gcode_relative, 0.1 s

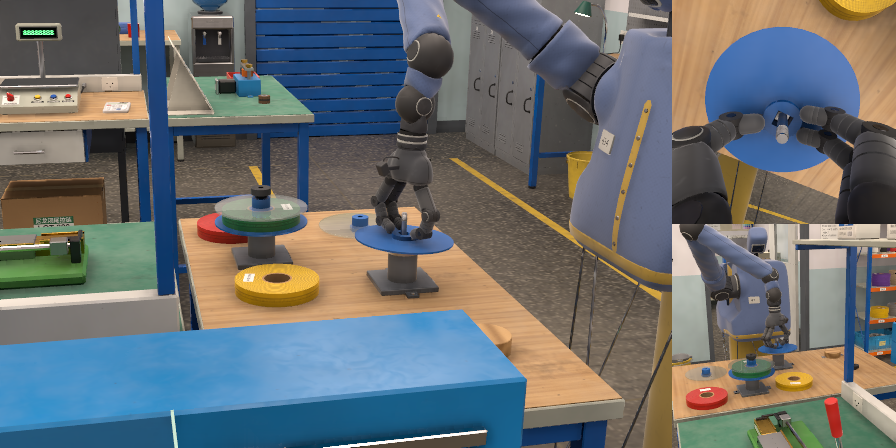R 589 -58 107, 6 3 -100, 38 -93 0, 39, tips 0 -35 160, 15 28 161, -15 27 161. Camera 1161 1611 676, -24 -92 -30, -97 25 1

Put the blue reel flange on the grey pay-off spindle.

G91 G1 X0.0 Y-0.2 Z-3.8 A0.0 B0.0 C0.0 S24.7
